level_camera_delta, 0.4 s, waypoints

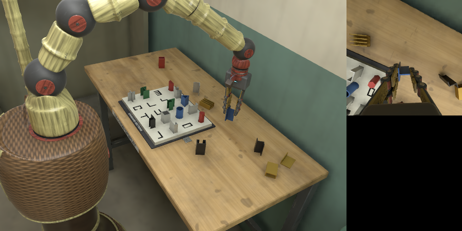R 282 771 1058, 0 100 0, 84 0 -54, 29. Base. Camera 876, 3 61 79, 100 -4 0

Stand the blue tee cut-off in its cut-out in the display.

R421466507500550500471
